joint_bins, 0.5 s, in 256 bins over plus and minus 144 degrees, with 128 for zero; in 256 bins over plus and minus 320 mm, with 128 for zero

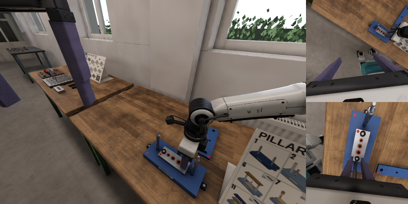R joints 109 35 -118 114 -81 69 20, 397 -138 79, 0 0 -100, 81 -59 0, 29. L joints 157 36 -114 98 144 -104 56, 328 178 429, 0 0 -100, 0 -100 0, 128. Torso joints 400. Base. Camera 159 -2 528, 84 -2 -55, -2 -100 0

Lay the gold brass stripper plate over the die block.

137 129 133 127 139 136 124 59 128 128 128 128 128 128 128 255 128 128 128 128
